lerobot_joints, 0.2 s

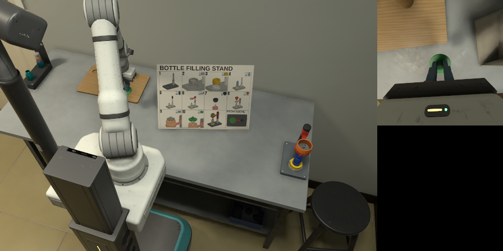R joints -25 32 120 1 27 23, 468 195 136, 1 1 -100, 3 -100 -1, 15. Torso joints 579. Base. Camera -490 -409 1246, 59 19 -78, 31 -95 1
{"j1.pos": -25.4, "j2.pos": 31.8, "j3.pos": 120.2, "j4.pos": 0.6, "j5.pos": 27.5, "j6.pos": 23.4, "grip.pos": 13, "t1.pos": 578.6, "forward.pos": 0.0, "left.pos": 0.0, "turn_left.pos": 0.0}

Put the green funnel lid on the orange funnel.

{"j1.pos": -21.4, "j2.pos": 22.7, "j3.pos": 128.4, "j4.pos": 0.4, "j5.pos": 28.8, "j6.pos": 19.6, "grip.pos": 8, "t1.pos": 578.6, "forward.pos": 0.1, "left.pos": 0.0, "turn_left.pos": 0.0}
